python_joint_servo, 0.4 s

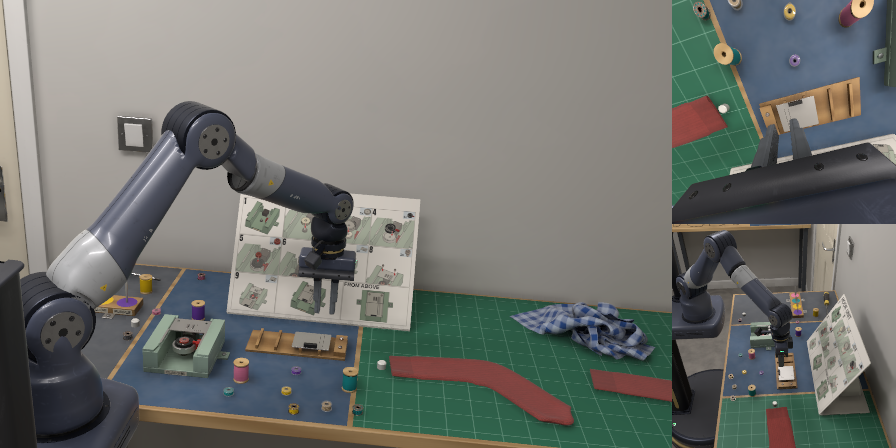R joints 45 51 65 0 65 -47, 448 -395 111, 0 0 -100, -2 100 0, 19. Torso joints 547. Base. Camera -907 -490 814, 93 6 -36, 8 -99 6
arm.servo_j([0.794, 0.884, 1.131, -0.002, 1.127, -0.817])
arm.gripper.move(0.019)
torso.move(0.547)
base.move(0.000, 0.000, 0.000)

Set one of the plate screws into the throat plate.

arm.servo_j([0.835, 0.998, 1.009, -0.003, 1.129, -1.086])
